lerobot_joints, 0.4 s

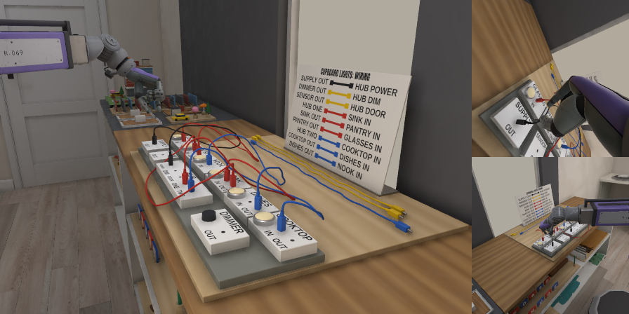R joints -29 90 40 -38 -68 28, 616 181 1003, 1 -41 -91, 100 0 1, 7, tips 15 29 122, 15 65 123, 7 37 86, -8 31 79, -18 33 71. Torso joints 686. Base. Camera 201 -972 1212, 51 81 -30, 84 -54 -1
{"j1.pos": -28.6, "j2.pos": 90.3, "j3.pos": 40.3, "j4.pos": -38.4, "j5.pos": -68.2, "j6.pos": 28.0, "grip.pos": 7, "thumb_x.pos": 14.9, "thumb_y.pos": 29.5, "thumb_z.pos": 122.0, "index_x.pos": 15.3, "index_y.pos": 65.5, "index_z.pos": 122.7, "middle_x.pos": 6.6, "middle_y.pos": 36.6, "middle_z.pos": 86.4, "ring_x.pos": -8.4, "ring_y.pos": 31.5, "ring_z.pos": 78.6, "little_x.pos": -18.2, "little_y.pos": 32.5, "little_z.pos": 70.7, "t1.pos": 686.5, "forward.pos": 0.0, "left.pos": 0.0, "turn_left.pos": 0.0}

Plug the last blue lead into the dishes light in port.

{"j1.pos": -28.6, "j2.pos": 90.4, "j3.pos": 40.0, "j4.pos": -38.3, "j5.pos": -68.3, "j6.pos": 27.8, "grip.pos": 7, "thumb_x.pos": 14.8, "thumb_y.pos": 28.8, "thumb_z.pos": 122.0, "index_x.pos": 15.1, "index_y.pos": 66.1, "index_z.pos": 122.8, "middle_x.pos": 6.6, "middle_y.pos": 36.7, "middle_z.pos": 86.5, "ring_x.pos": -8.4, "ring_y.pos": 31.3, "ring_z.pos": 77.8, "little_x.pos": -17.9, "little_y.pos": 32.7, "little_z.pos": 71.0, "t1.pos": 686.5, "forward.pos": 73.3, "left.pos": 28.9, "turn_left.pos": 0.0}
